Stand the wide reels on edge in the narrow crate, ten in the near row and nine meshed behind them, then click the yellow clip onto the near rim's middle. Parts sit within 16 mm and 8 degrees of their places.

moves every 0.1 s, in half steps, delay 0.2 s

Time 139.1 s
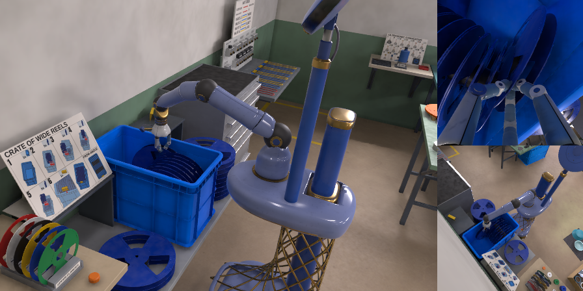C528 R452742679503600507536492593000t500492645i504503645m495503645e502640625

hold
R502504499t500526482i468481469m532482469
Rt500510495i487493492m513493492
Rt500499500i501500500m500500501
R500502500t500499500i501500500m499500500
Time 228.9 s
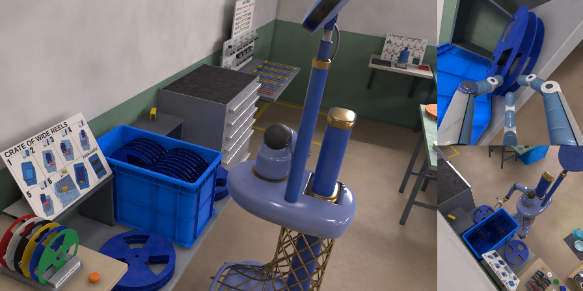C528 R558811707410524536522597491030t500477647i520512647m480511646e620718660

R471500514t500505500i495497500m504498500
R463500515t500505500
R463500515t500505500i495497500m504498500
R466500512t500505500i495497500m504498500
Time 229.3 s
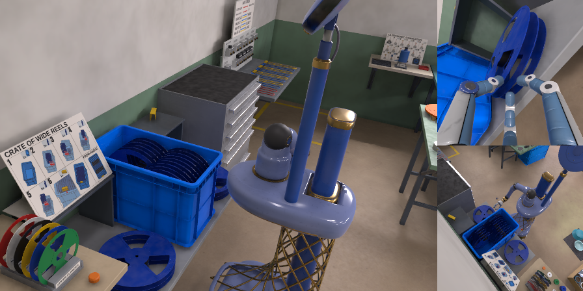C528 R555810709410524536522597491025t500480647i518510647m481511647e618718661

R472500510t500505500i495497500m504498500
R482498508t500505500i495497500m504497500
R489498505t500505500i495497500m504497500
Rt500505500i495497500m504497500
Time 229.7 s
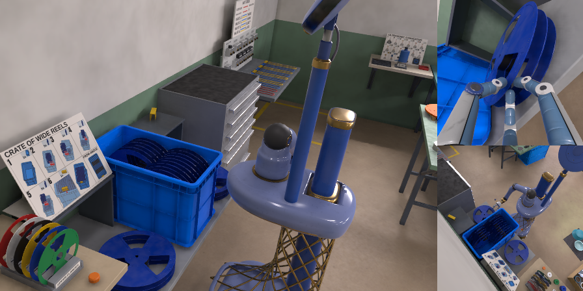C528 R548811711410524536522597491014t500486647i512507647m486508647e615719663

R498500501t500501500i495497500m505498500
Rt500500499i495497499m505497500
Rm505497500
R500496500m505497499
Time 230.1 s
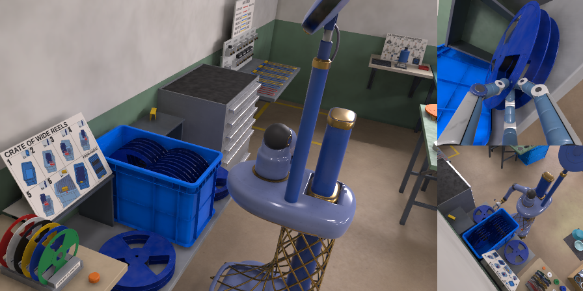C528 R546810712410524536522597491005t500490648i508505648m490506647e614719663

R502482499t500516492i481488486m518489487
R503462501t500529481i466480467m532481468
R503436503499498498500t500536471i458475449m540477452
R507414506499496498500e545416516
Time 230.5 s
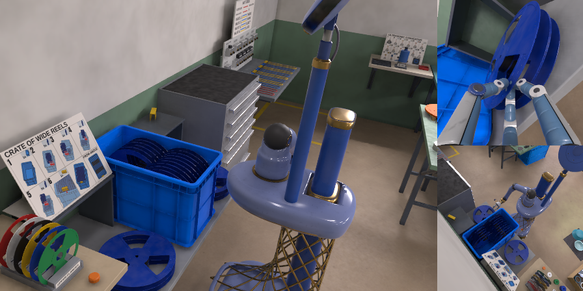C528 R546809712410524536522597491000t500490646i506504648m494504647e615718664

R506390510498490494500i460476451m538477454e542388524
R507372517496486491500t500533473
R503362523496482486500
R500362526495478483500
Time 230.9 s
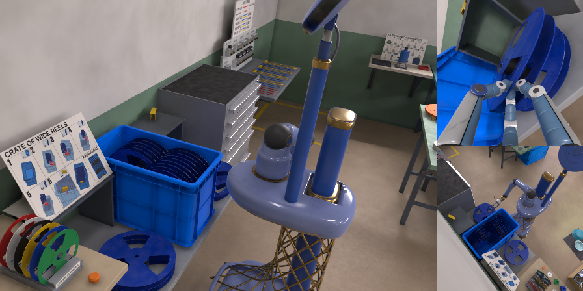C528 R548792713410527534525596490000t500493645i504504646m495504646e624700667

R497362529495476483500
R495362530495476483500
R493360529497476482500
R490360528499476481500
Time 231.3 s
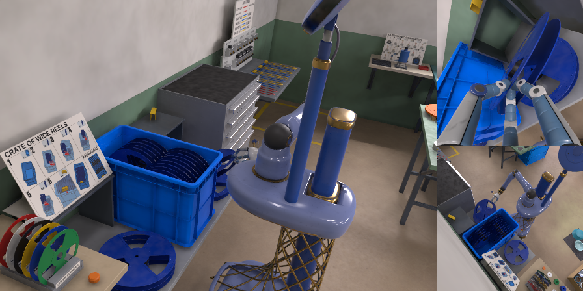C528 R548765718411540521539592491000t500492645i504504646m495504646e621666674

R486360530499476481500
R484360528499476481500
R483362527499476481500
R482362525501476480500
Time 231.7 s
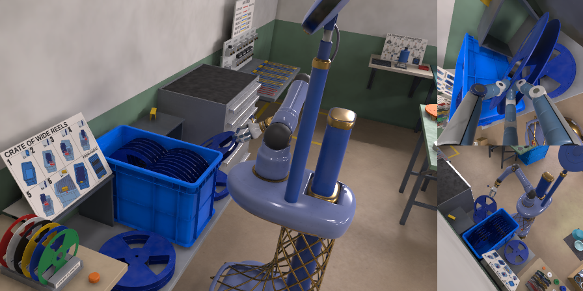C528 R547737723416554506554584497000t500492645i504504646m495504646e606637673

R479362524501476480500
R474362521502476480500
R468362517504474479500e452466479
R460366512506470478500e453478487
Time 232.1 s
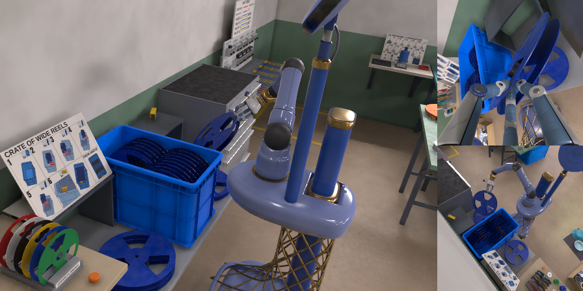C528 R544709728426567493567574507000t500492645i504504646m495504646e592620666

R447376507509468475500e446486494
R435388501513466473500
R428398493515464474500
R427406485519464477500
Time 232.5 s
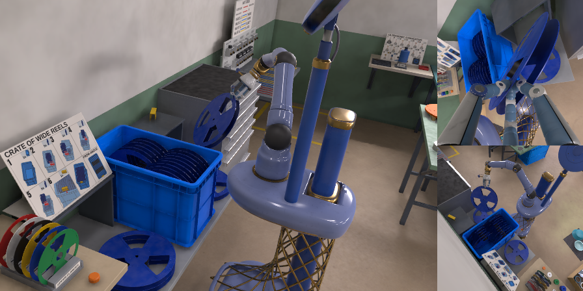C528 R536682731442580483576560525000t500492645i504504646m495504646e581614662

R425414475521466478500
R423420465522466480500
R414428453525466481500
R404438440526468485500
